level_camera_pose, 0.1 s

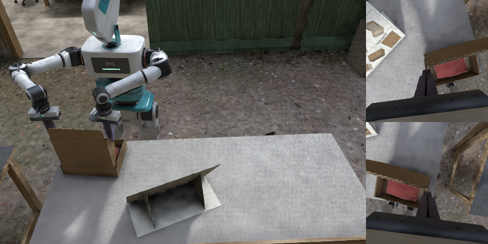R -660 1001 1039, 0 100 -1, -100 0 -6, 2. L -370 1001 1015, 0 100 0, -97 0 22, 2. Base. Camera 2045, -1 66 75, 100 2 0
R335750510500600499400500494002 L407750504500600500403500522002 B500500500

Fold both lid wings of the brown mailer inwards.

R335750510500600500401500511000 L407751504500600500400500506000
